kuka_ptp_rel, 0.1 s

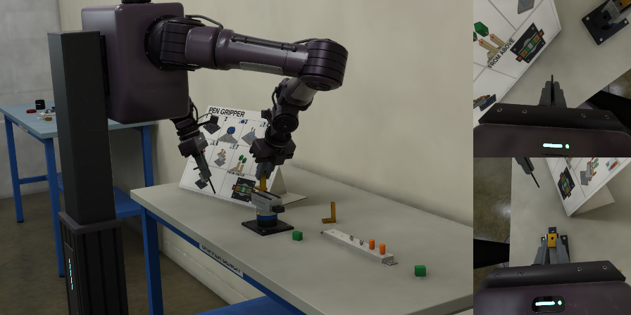R joints 78 44 -106 115 -40 -2 -116, 377 -9 148, -2 56 -83, 100 -1 -3, 15. L joints 84 84 -125 133 -35 -25 -100, 320 235 110, 25 -23 -94, -65 -76 1, 5. Torso joints 830. Base. Camera -551 -1636 621, 45 86 -22, 88 -47 -5

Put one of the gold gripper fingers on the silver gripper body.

R: PTP_REL {A1 0.22, A2 -1.01, A3 0.12, A4 -1.00, A5 -1.19, A6 0.92, A7 0.95}
R: GRIP(0.0)
L: PTP_REL {A1 -0.01, A2 -0.01, A3 0.00, A4 0.05, A5 0.00, A6 -0.06, A7 0.03}
L: GRIP(0.3)
